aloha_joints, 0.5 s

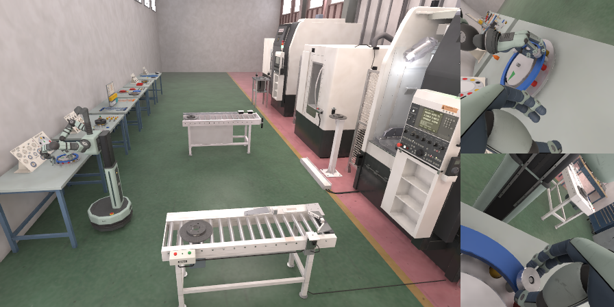R joints 120 15 38 105 18 -49 -138, 363 -63 907, 0 -1 -100, -84 55 0, 26, tips 13 20 105, 21 59 105, 5 58 106, -8 34 55. L joints 131 52 39 112 30 -35 -111, 426 187 970, 0 0 -100, -1 100 0, 35, tips 12 -16 104, 20 -63 105, 5 -63 105, -8 -34 55. Torso joints 738. Base. Camera -1189 3054 2307, -12 -91 -41, -99 12 1
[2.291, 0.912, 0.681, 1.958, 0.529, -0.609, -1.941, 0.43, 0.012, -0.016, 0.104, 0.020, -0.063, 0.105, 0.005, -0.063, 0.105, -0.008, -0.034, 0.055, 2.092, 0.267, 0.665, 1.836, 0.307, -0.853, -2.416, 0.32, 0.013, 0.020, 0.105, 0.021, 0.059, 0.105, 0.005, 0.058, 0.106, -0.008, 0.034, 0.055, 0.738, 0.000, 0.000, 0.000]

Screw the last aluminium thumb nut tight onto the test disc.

[2.292, 0.913, 0.681, 1.959, 0.530, -0.609, -1.941, 0.43, 0.012, -0.015, 0.104, 0.020, -0.063, 0.105, 0.005, -0.063, 0.105, -0.008, -0.034, 0.056, 2.071, 0.498, 0.729, 2.014, 0.301, -0.512, -2.027, 0.10, 0.015, 0.042, 0.098, 0.019, 0.048, 0.102, 0.005, 0.048, 0.101, -0.008, 0.034, 0.052, 0.738, 0.000, 0.000, 0.000]
